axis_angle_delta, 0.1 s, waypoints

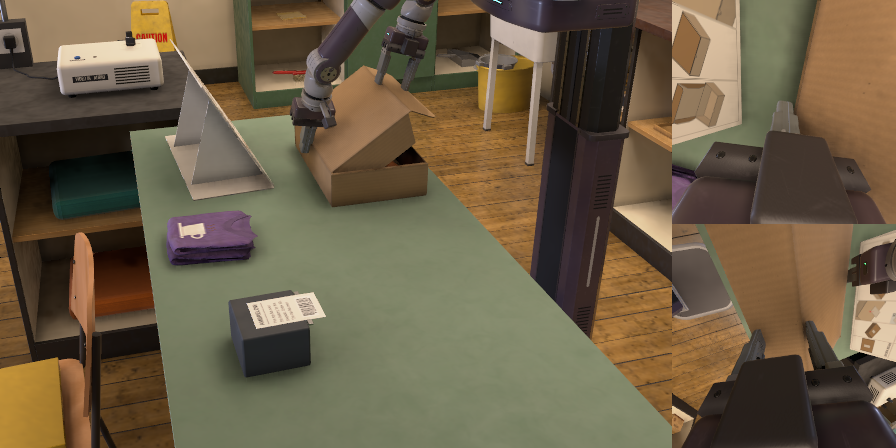R 355 -46 205, 30 1 -95, 95 2 30, 60. L 579 -20 73, 17 -27 -95, -99 -2 -17, 0. Base. Camera 910 1769 815, -20 -86 -47, -97 23 -1

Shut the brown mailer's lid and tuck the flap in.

right position: 0.5 0.0 -1.0; rotation: 0.59 -0.44 -0.68 0.4; gripper: 6.0
left position: -0.2 -0.1 -0.2
base: 0.0 0.0 0.0
